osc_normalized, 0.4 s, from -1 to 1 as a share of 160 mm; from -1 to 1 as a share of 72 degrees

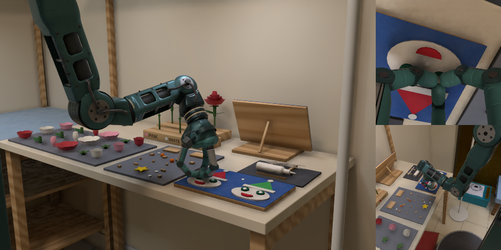R 427 -82 19, 0 0 -100, -1 100 0, 5, tips 0 -10 136, 10 6 136, -9 5 136. Base. Camera -219 -875 387, 59 78 -21, 79 -61 -2

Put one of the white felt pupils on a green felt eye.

[0.001, 0.000, -0.003, 0.000, 0.000, 0.000, 0.84, 0.000, -0.027, 0.002, 0.020, 0.013, 0.002, -0.020, 0.013, 0.002, 0.000, 0.000, 0.000]
